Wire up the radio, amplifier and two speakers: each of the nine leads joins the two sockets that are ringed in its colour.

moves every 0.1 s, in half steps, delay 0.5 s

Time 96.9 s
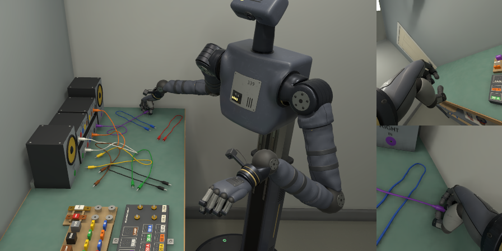C529 R446731707489599490433500574009t518530606i518565607m506543574r490540566l479539560e536666656 L515664428455582464563557552010t518470606i518435608m507457574r490460566l479461559e615685474

Ri500496500
Ri500496500
Rt500498500i499500500
Rt501504497i501495497m500500498r500500498l500500498
Rt501511494i502490494m500500497r500500497
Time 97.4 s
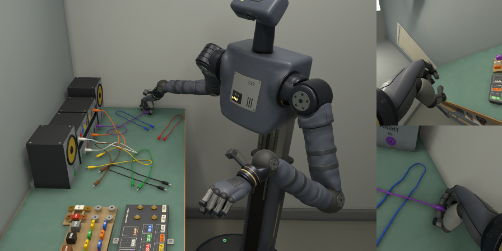C529 R446731707489599491433500574004t518533606i519561607m506543574r490540566l479539560e537666656 L515664428456582464563557552010t518470606i518435608m507457574r490460566l479461559e615685474

Rt502515492i503486492m500500497r500500497l501500497
Rt501513494m500500497r500500497
Rt501514494i503486493m500500497r500500497l501501497
Rm500500497r500500497
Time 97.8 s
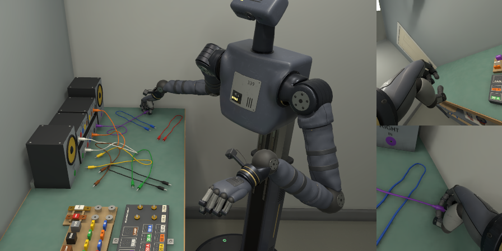C529 R446731707489599491433500574003t518533606i518559607m506543574r490540566l479539560e536666656 L515664429456582464563557552010t518470606i518435608m507457574r490460566l479461559e615685474

R502490500t502514493m500500497r500500497l500500498
R502470498500498500500i503486492m500500497r500500497l500500498
R504460491500484500500
R510468478500462500500t501515492m500500497r500501498l500501498
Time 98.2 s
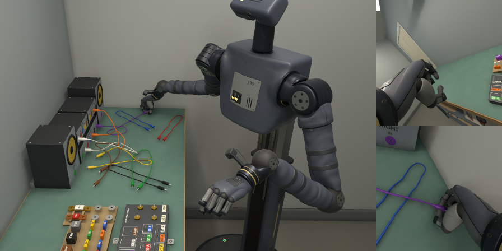C529 R446731707489599491433500574000t518535605i519557606m507543570r490540562l479540556e536666656 L514664429456582464563557552010t518470606i518435608m507457574r490460566l479461559e615685474

R513480466500448500500
R512492463500442500500e515488505
R512500463500440500500m500501499r500501499l500501499e503506495
R512510463498440500500
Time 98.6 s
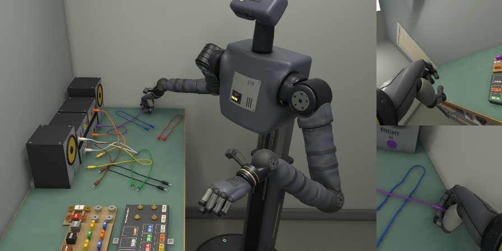C529 R447726707490599490429500571000t518535605i519557607m507543566r490540559l479540553e539663658 L514664429456582464563557552010t518470606i518435608m507457574r490460566l479461559e615685474

R511522473500454500500
R505536487500474500500i503485491m500501499r499501499
R503534493
hold
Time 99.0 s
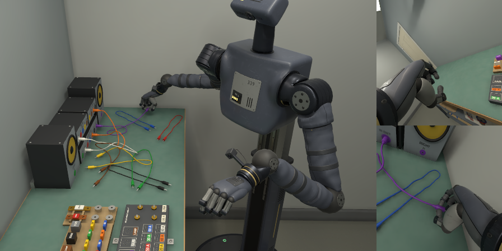C529 R450724700494599488409500541000t518536605i519557607m507543564r490541558l478541552e543659660 L515664429455582464563558552010t518470606i518435608m507457574r490460566l479461559e615685474

R500504500
hold
hold
Rt502511495i502489494r500501500
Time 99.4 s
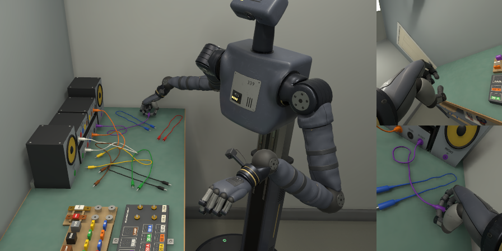C529 R452730695498599486401500514000t518536605i519557607m507545563r490542556l478542551e540662659 L514664429456582464563557552010t518470606i518435608m507457574r490460566l479461559e615685474

Rt500503499i500497499r500501500
Rt500499500i499501500r500499500
Rt500498500i497502500r500499500
Rt500496501i499503499
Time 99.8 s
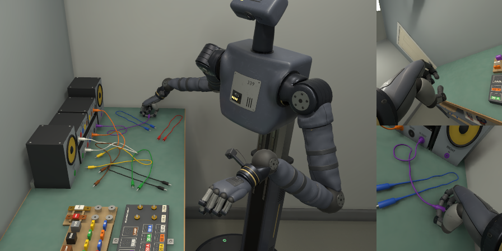C529 R452730695498599486401500514000t518535605i519557607m507545562r490542556l478542551e540662659 L515664429456582464563557552010t518470606i518435608m507457574r490460566l479461559e615685474

Rt500495501i499504499m500500501
Rt500495500i499505500m500499505r500499502l500500503
Rt500499499m500499506r500499506l501498505
Rm500500506r500499505l500499503
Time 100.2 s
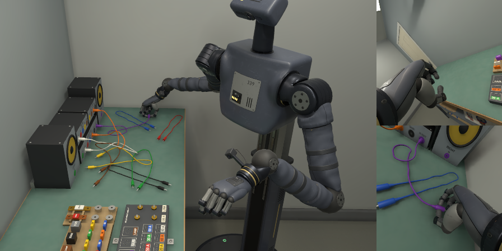C529 R451730695498599486401500514003t517534606i519559608m507545562r490542556l478542551e540662659 L514664429456582464563557552010t518470606i518435608m507457574r490460566l479461559e615685474

Rt500501500m500500506l501498503
R500494500m500499505r500500502l501498503
R500474500r500500502
R500456500m500500502r500500502l500500502
